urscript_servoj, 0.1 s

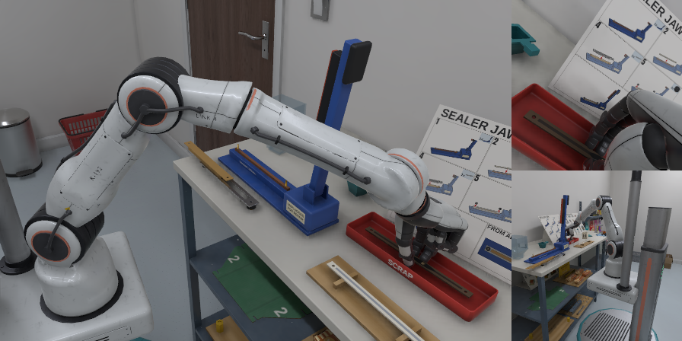R joints 32 30 83 26 48 -78, 716 -279 29, 5 -2 -100, 98 17 4, 11, tips 22 51 176, 33 82 178, 9 84 178, -15 61 80, -31 60 73. Torso joints 354. Base. Camera 98 -782 670, 37 77 -52, 90 -43 1
servoj([0.5528, 0.5303, 1.4437, 0.4486, 0.8340, -1.3662])
rq_move(234)
set_thumb([0.022, 0.051, 0.176])
set_index([0.033, 0.082, 0.178])
set_middle([0.009, 0.084, 0.178])
set_ring([-0.015, 0.061, 0.080])
set_little([-0.031, 0.060, 0.073])
set_torso([0.354])
set_base([0.000, 0.000, 0.0000])

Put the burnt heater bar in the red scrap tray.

rq_move(255)
set_thumb([0.024, 0.061, 0.173])
set_index([0.032, 0.076, 0.176])
set_middle([0.009, 0.081, 0.177])
set_ring([-0.014, 0.061, 0.079])
set_little([-0.030, 0.060, 0.073])
set_base([0.000, 0.000, 0.0002])
